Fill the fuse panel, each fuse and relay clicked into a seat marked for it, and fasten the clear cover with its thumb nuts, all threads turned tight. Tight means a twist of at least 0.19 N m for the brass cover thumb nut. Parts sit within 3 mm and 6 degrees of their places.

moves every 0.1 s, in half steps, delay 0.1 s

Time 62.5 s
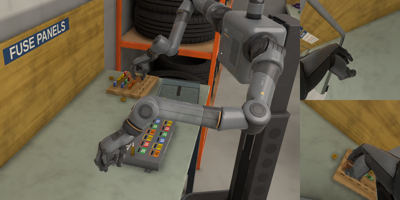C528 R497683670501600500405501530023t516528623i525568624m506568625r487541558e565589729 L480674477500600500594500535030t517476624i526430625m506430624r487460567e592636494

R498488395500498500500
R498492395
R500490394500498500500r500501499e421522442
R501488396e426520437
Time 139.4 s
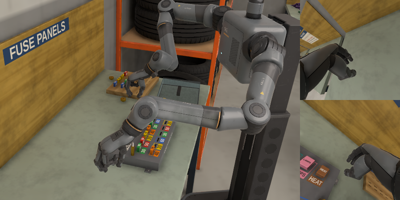C528 R493685625495600501404495526024t517526623i525567625m506567625r487540566e529600697 L480674477500600500594500535031t517476624i526430625m506430624r487460567e592635495

R483504604e554476570
R485506604500502498500
R483504604
R483506604500502498500
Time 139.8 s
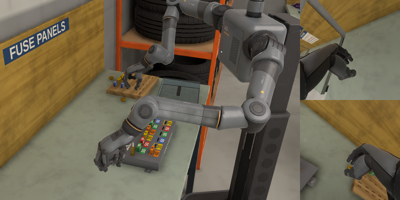C528 R489686648497600501404497527024t517526623i525567625m506567625r487540566e541595714 L480674477500600500594500535031t517476624i526430625m506430624r487460567e592635495

R481504603
R481504605500502500500
R483504604500502498500
R483504602500502498500
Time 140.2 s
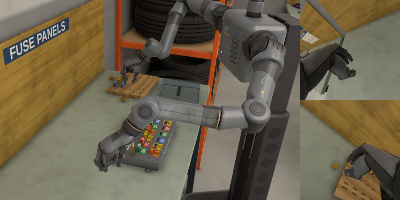C528 R485687671498600501404497528024t517526623i525567625m506567625r487540566e555591724 L480674477500600500594500535031t517476624i526430625m506430624r487460567e592635495

R483504602
R483504602500502500500
R483512602500504498500
R483522592
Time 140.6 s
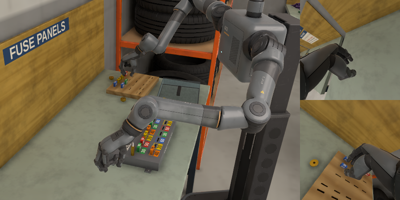C528 R481688694499600501405499530024t517526623i525567625m506567625r487540566e564588729 L480674477500600500594500535031t517476624i526430625m506430624r487460567e593635495

R489534569
R493542544500502500500e485514494
R495538521e485512494
R497524507500500500500e489508496
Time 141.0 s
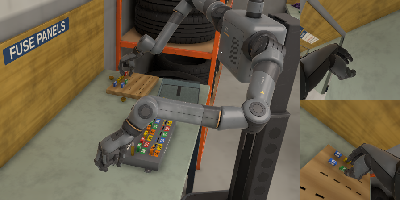C528 R478696707500600500405500531024t517526623i525567625m506567625r487540566e565589729 L480674477500600500594500535031t517476624i526430625m506430624r487460567e593635495

R502512502
hold
hold
hold
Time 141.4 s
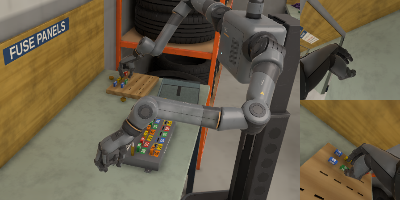C528 R478698707500600500405500531024t517526623i525567625m506567625r487540566e563590728 L480674477500600500594500535031t517476624i526430625m506430624r487460567e592635495

hold
R500510498
R500520498
R500526500
R502528502t500502501i500496500m500496500
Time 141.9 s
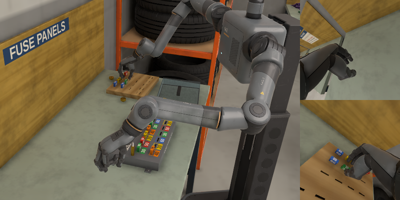C528 R478700707500600500405500531024t517526623i525567625m506567625r487540566e562592728 L480674477500600500594500535031t517476624i526430625m506430624r487460567e592635495

R502522500t500504501i499494500m500494500
R502514500t500504500i499494500
R500506500t500506500i499494500m500494500
R500502500502500500500t500506500i499494500m500494500
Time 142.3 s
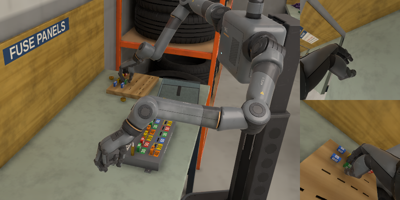C528 R478705707500600500405500531016t517529624i525562625m506562625r487540566e560594728 L480674477500600500594500535031t517476624i526430625m506430624r487460567e592635495

Ri499494500m500494500
Rt500506500i499493500m500494500
Rt500503499i500497499m500498499
Rt502518493i499490495m500492495r500500499
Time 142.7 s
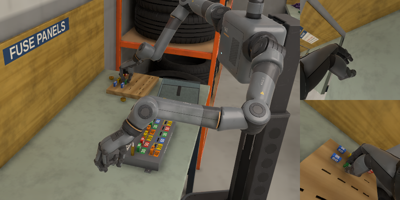C528 R478705707500600501405500531007t517533624i524557626m506557626r487540566e560595727 L480674477500600500594500535031t517476624i526430625m506430624r487460567e592635495

Rt504533484i499483491m500485490r500500497
Rt506542477i498478489m500480488
Rt506540478r500500497
Ri498477489r500500497
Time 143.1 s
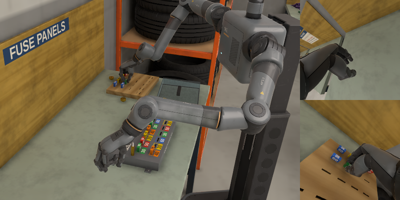C528 R478706707500600501405500531003t517536623i524556625m506556624r487540564e560595727 L480674477500600500594500535031t517476624i526430625m506430624r487460567e592635495

R502498500
R502486500r500500497
R502468500
R502442498r500500497
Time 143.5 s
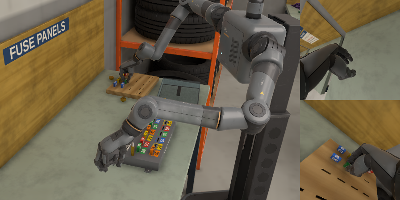C528 R478705707500600501405500531003t516537623i524556625m506556624r487540561e561594728 L480674477501600500594500535031t517476624i526430625m506430624r487460567e592635495

R503422491
R509418468
R517430442r500501499
R523454419500498500500
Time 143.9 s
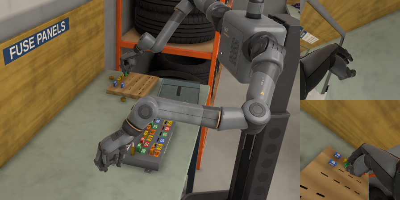C528 R479690704500600501405500531003t516537623i524556625m506556624r487540558e567587730 L480674477500600500594500535031t517476624i526430625m506430624r487460567e592635495

R526480404
R526494400r500501499e470504491
R527496398e461506486
R528496400e457506483
